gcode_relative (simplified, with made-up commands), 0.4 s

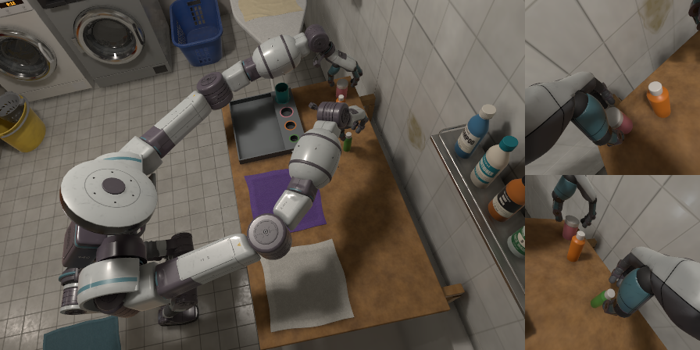R 982 247 115, 2 -1 -100, 88 48 1, 43, tips 22 26 153, 30 90 154, 6 90 154. L 1042 525 87, -1 1 -100, -97 25 1, 66, tips 21 -15 153, 30 -101 154, 5 -101 155. Base. Camera 634 -537 1268, -1 51 -86, 98 -18 -12

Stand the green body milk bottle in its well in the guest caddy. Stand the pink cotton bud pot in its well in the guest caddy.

T1 G91 G1 X-0.4 Y0.0 Z-38.0 A0.0 B0.0 C0.0 S30.5
T1 M100 (thumb) -0.3 4.7 0.1
T1 M100 (index) -0.1 -7.5 0.0
T1 M100 (middle) 0.1 -6.4 0.0
T2 G91 G1 X0.1 Y0.6 Z-22.0 A0.0 B0.0 C0.0 S53.1
T2 M100 (thumb) 0.2 -5.3 0.0
T2 M100 (index) -0.1 6.5 0.0
T2 M100 (middle) 0.1 6.6 0.1
